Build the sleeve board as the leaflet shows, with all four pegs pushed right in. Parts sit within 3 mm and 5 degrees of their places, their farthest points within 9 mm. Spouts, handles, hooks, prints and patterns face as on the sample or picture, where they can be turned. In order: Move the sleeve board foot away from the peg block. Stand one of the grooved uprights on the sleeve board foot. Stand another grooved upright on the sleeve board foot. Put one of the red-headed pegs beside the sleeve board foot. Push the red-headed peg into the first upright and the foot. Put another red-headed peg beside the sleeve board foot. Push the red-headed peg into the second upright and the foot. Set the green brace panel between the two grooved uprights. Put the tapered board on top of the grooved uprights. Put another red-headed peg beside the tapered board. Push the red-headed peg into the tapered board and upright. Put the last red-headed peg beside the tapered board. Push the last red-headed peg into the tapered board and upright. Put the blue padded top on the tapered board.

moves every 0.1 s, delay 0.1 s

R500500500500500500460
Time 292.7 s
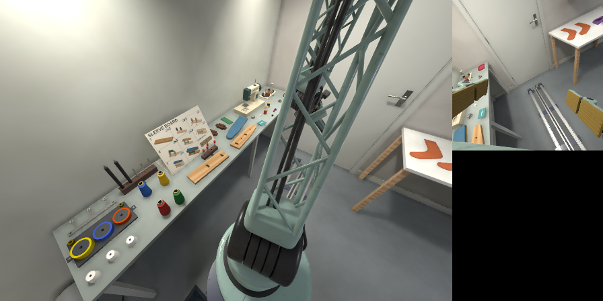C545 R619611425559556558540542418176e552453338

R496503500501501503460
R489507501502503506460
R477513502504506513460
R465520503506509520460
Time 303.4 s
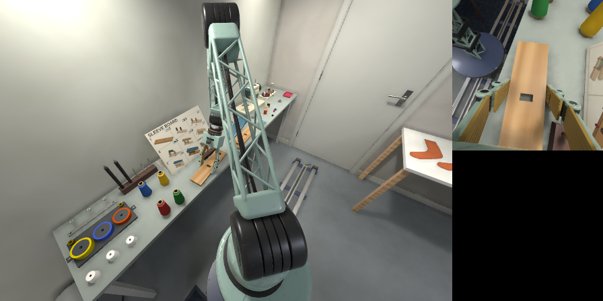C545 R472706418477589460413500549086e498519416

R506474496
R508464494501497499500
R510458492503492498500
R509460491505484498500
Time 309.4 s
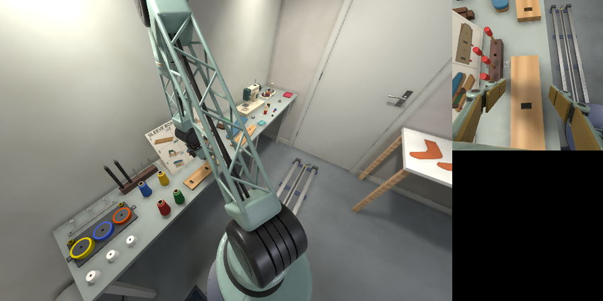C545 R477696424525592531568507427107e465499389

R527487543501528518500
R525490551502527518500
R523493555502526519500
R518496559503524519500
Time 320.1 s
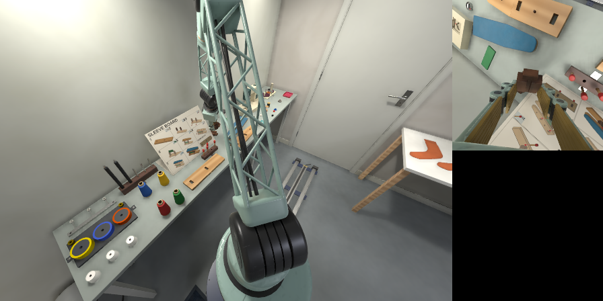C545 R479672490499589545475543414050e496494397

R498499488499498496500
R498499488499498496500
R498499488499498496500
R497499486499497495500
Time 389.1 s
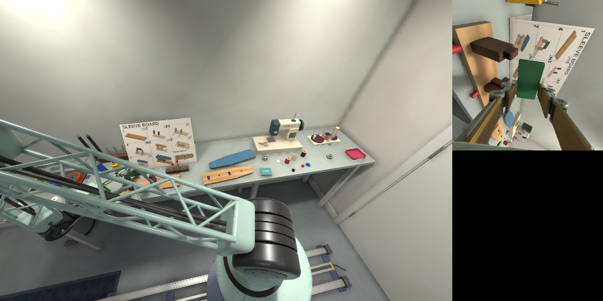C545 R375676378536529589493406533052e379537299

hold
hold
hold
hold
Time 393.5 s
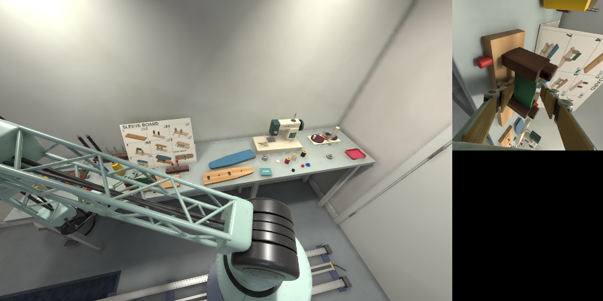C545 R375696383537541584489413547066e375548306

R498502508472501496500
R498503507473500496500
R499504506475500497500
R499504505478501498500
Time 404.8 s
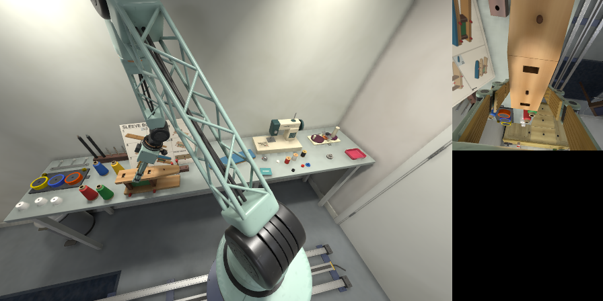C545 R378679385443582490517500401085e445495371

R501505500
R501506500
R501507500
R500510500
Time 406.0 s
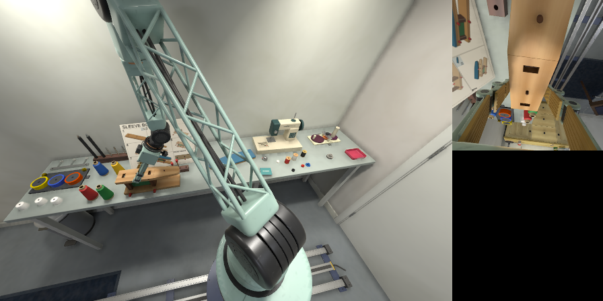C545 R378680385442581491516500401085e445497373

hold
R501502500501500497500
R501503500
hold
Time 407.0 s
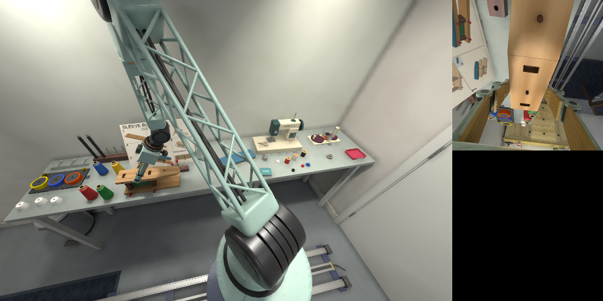C545 R379680385442581490517500401085e445496373

hold
R498503500
R499502501
hold
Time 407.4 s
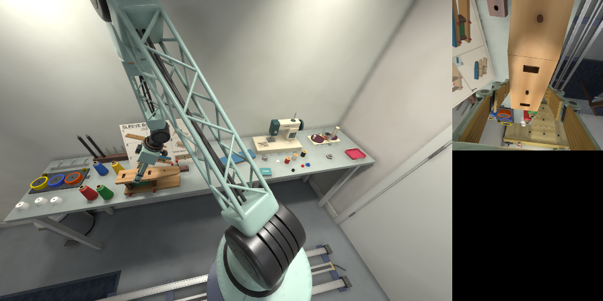C545 R378680385442581491517500401085e445496372

R501502501
hold
R502502500
hold
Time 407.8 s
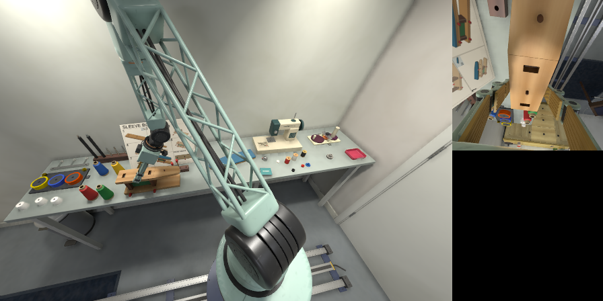C545 R378680385443581490517500401085e445496373

R502502499
R501502498
R500502497
R499502497
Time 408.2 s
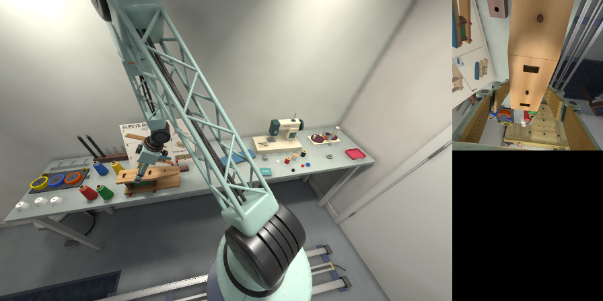C545 R379680385442581491516501401085e445496372

R498502497
hold
R497502498
hold
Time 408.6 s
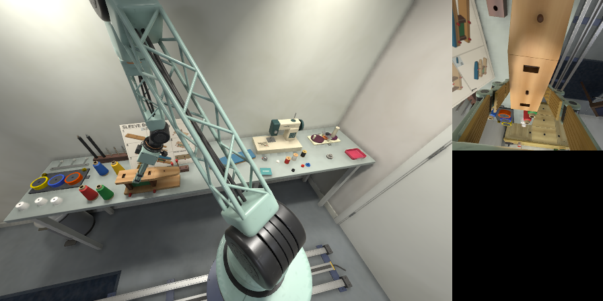C545 R378680384443581491516501401085e445496372

R498503500
R498502501
hold
R499502502
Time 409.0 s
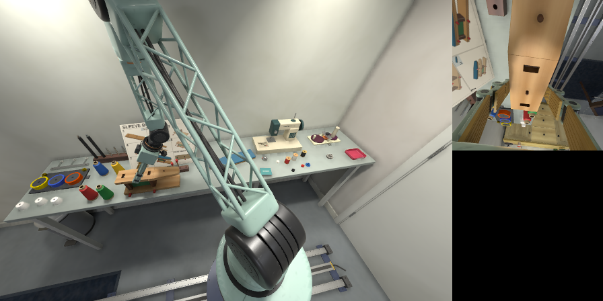C545 R378680384443582490517500401085e444496372

R500502503
R501502503
R501502502
R501502502
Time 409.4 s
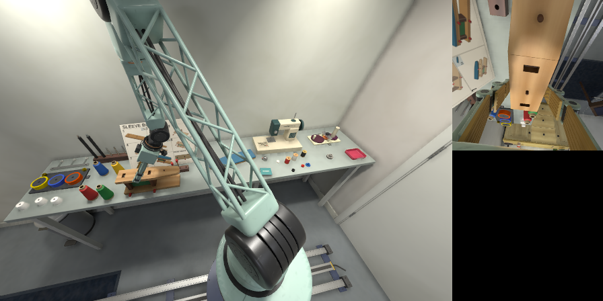C545 R378680385443582490517500401085e445496372

R502502502
R502502501
R502502500
R501501499
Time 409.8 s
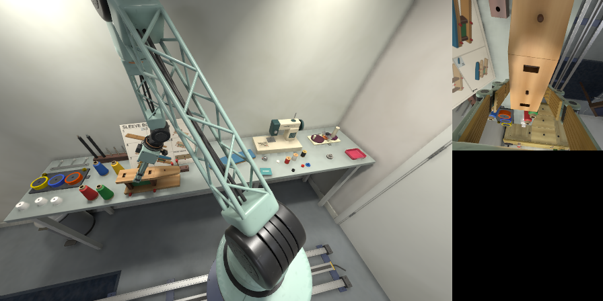C545 R379680386443582490517500401085e445496373

R502502499
R502502498
R502502497
hold
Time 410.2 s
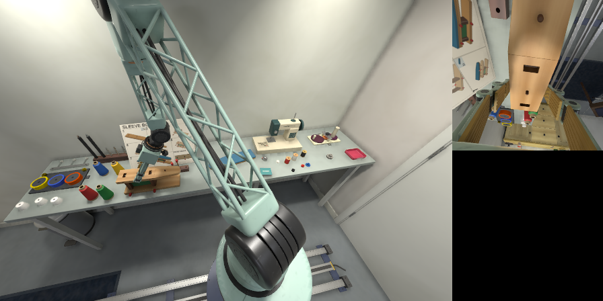C545 R379680385443581491516501401085e445496372

R500501497
R499502497
R499502497
R500502497
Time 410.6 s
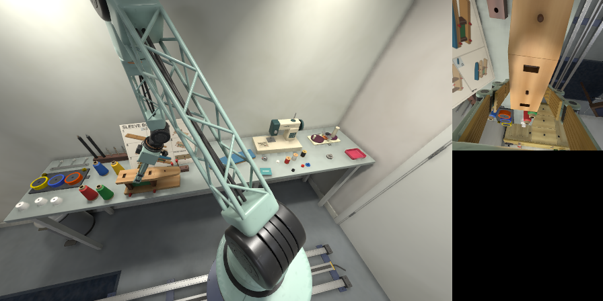C545 R379680385443582491516501401085e445496372

R499502497
hold
R498502498
R498502499
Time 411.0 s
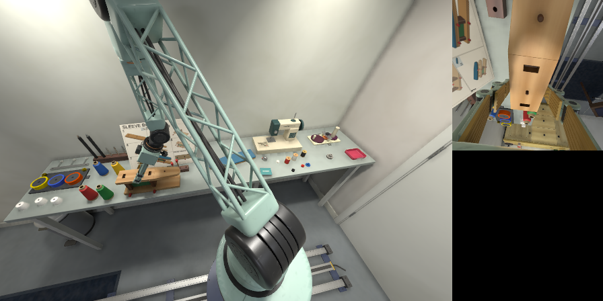C545 R379680384443582491516501401085e445496372

hold
R500501500
hold
R500502500500501499500
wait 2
R498502501
hold
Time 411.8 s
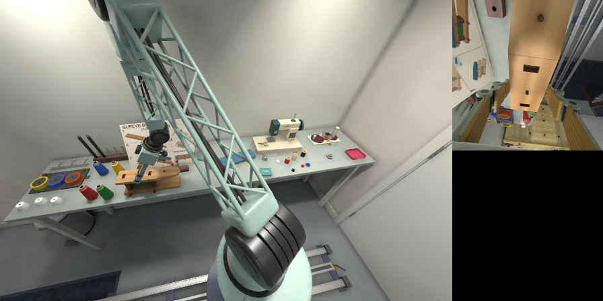C545 R379680384443582491516500401085e444496372

R497501501
R497501501501501499500
R497501502
R498502502
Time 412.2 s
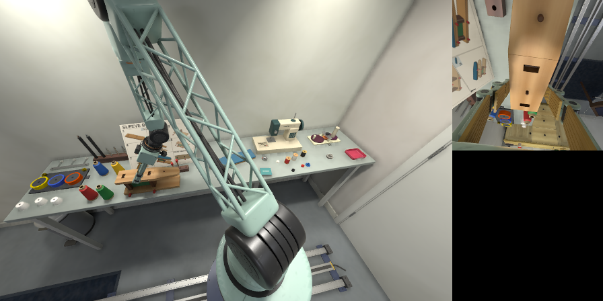C545 R378680384443582491516500401085e444496371

R499501501
R500501500
R501501499
R500502500
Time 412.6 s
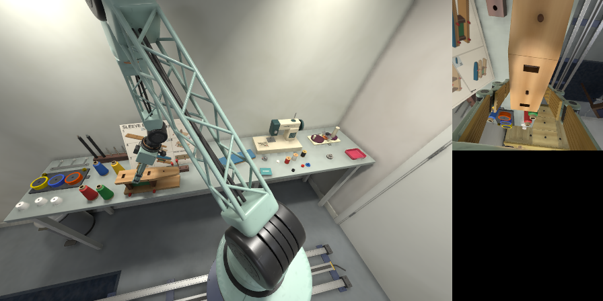C545 R378680384444583492515500401085e443496370

R500502500
R500503500500500500500
R500503500501500498500
R500503500501500496500
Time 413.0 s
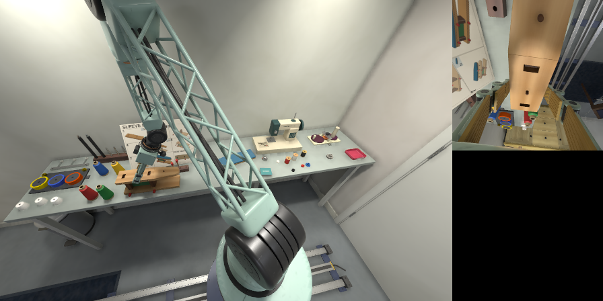C545 R378681384445583492515500401085e443496370

R500503500501500495500
R501505500501500494500
R501506500
R501506500
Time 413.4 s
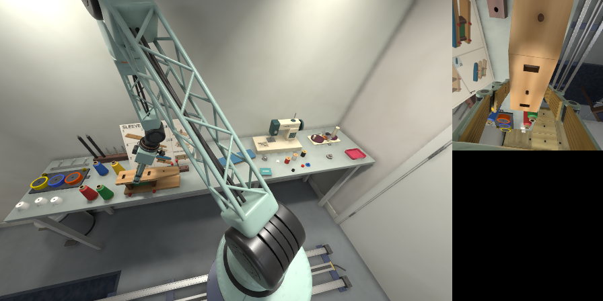C545 R377681384447585492516501401085e442495369

R500506499501500498500
R500507499501500499500
R500507499500500499500
R500506499500499500500
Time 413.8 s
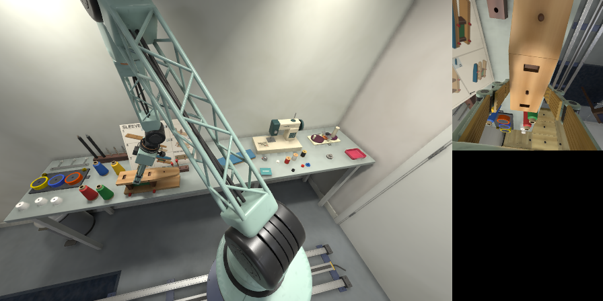C545 R378682384447585493516502401085e442496370

R500506499
R500505499501500499500
R500506500501500498500
R500508500501500496500
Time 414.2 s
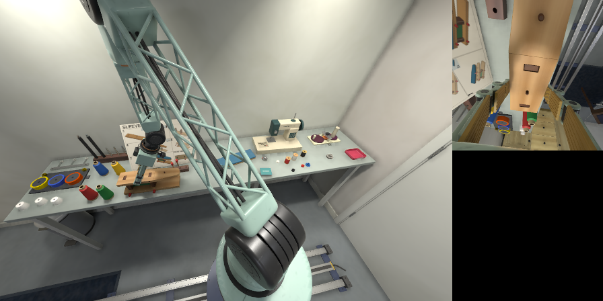C545 R378684384447585493517502401085e441497370

hold
R500509500501500495500
R500510500500501496500
R500510500500501497500
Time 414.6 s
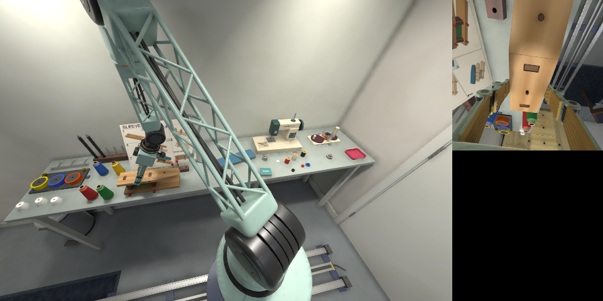C545 R377684384448585492517500401085e441498371

R500510499500500498500
R500510499499500499500
R500508499499500499500
R500505499
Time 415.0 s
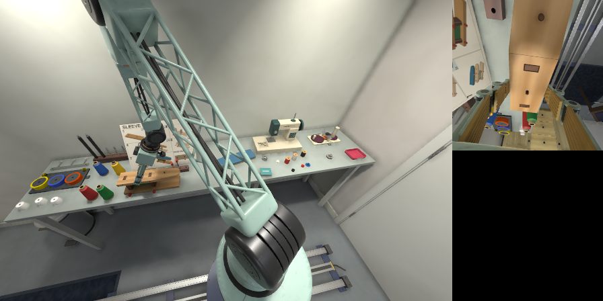C545 R378684384448585490516499401085e441498371

R500504498
R500503498
hold
R500502499
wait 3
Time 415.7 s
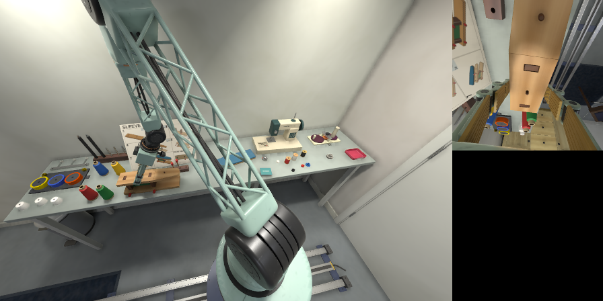C545 R378684384448585490517499401085e441498371

R500503500500500498500
R500504500501500497500
R500504500502500496500
R500505499
hold
R501506500502500497500
R501507500501500498500
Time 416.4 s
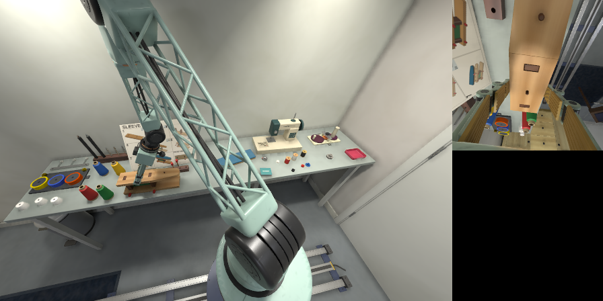C545 R377684384449585490517499401085e441498371

R500508499500499499500
R500508499
R500500500500500499500
hold
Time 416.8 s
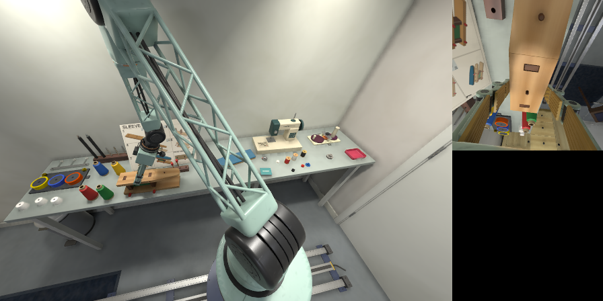C545 R378684384449585490517499401085e441498371

hold
R500500500
hold
R500500500500500499527
R500501500500500500500
hold
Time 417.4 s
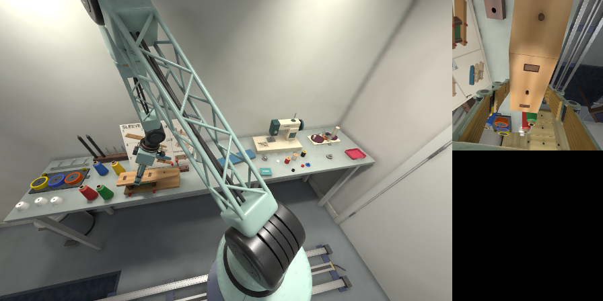C545 R378684384449585490517499401085e441498371

hold
hold
hold
hold
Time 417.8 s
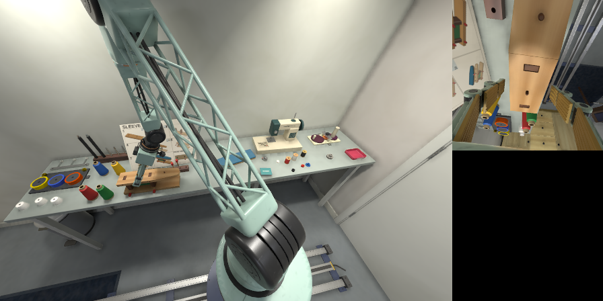C545 R378684384449585490517499401112e441498371

R500494500
R500484500
R500478500
R500477500
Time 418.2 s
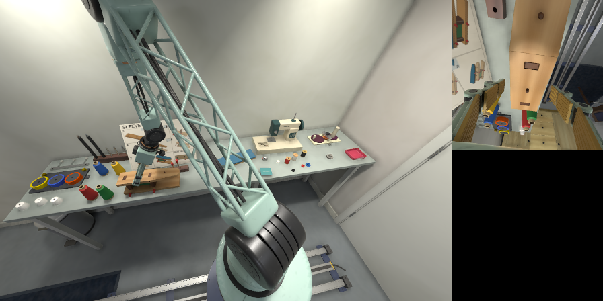C545 R378681384449585490517499401112e443495369

R500484500
R500492499
hold
R500501500
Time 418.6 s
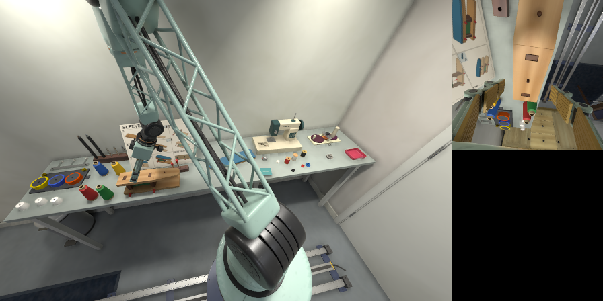C545 R378674384449586490517499401112e446490365

R500500500500500500460
R504500504500500501460
R512499511500499502460
R526498522500498503460
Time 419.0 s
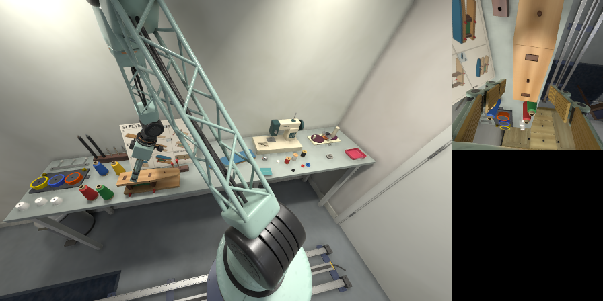C545 R378674385449585490517499401100e447490366

R539497533500497504460
R548498539500497505460
R551501541500498505470
R552505540499499505500
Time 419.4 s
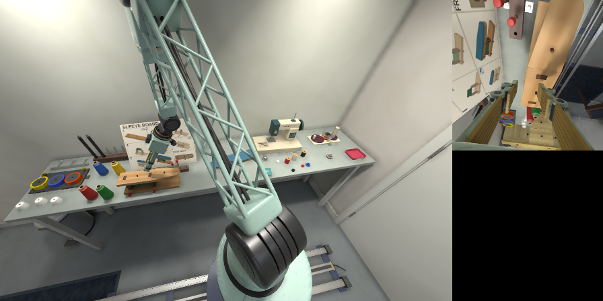C545 R391673395445583489520500402050e460491378

R553509539499500504500
R552516537500501503500
R548521532500502503500
R539521526499502502500
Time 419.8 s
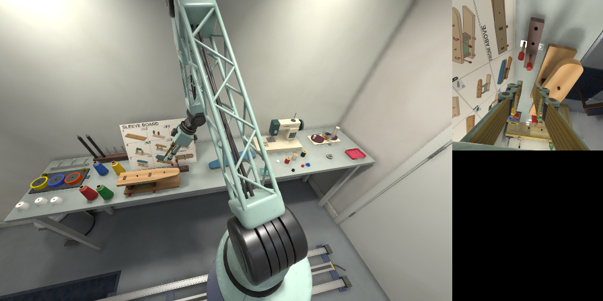C545 R414676413439578487521501402028e480497395

R526517517499502500500
R513510507500502499500
R504504503
hold
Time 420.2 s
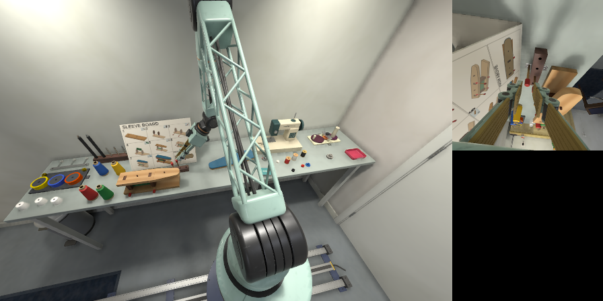C545 R429684422436576487519500402028e491505405

hold
R499501499
R498504500
R497508500
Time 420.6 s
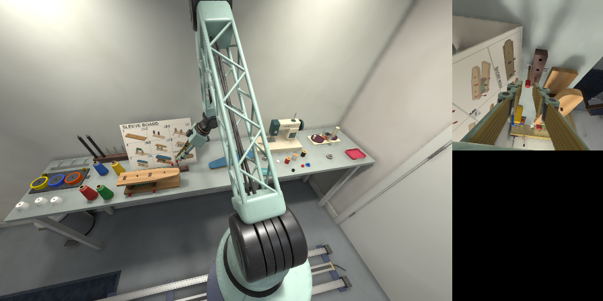C545 R429684423436576488518500402028e491505405

R495514499
R492519498
R492517499
R495512499
